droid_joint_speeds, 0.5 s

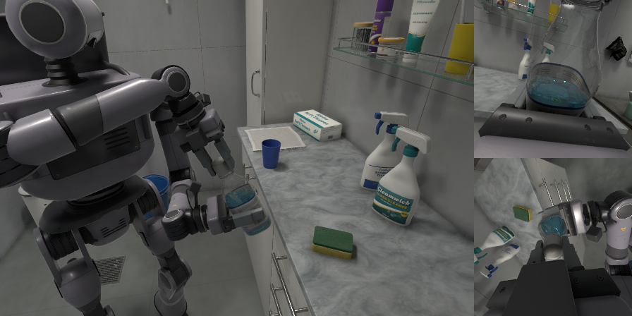R joints 100 -11 -79 74 -98 81 -47, 432 169 1090, 28 31 -91, -67 -61 -42, 36. L joints 13 0 -36 94 -94 -86 -101, 484 230 973, 60 77 21, 78 -62 4, 73. Torso joints 387. Camera 833 -166 1398, -63 61 -49, 70 71 -3

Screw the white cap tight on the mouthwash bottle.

[-0.06, -0.02, 0.07, -0.01, -0.09, 0.06, 1.98, 0.72, 0.00, 0.00, 0.00, 0.00, 0.00, 0.00, 0.00, 0.24, 0.000]
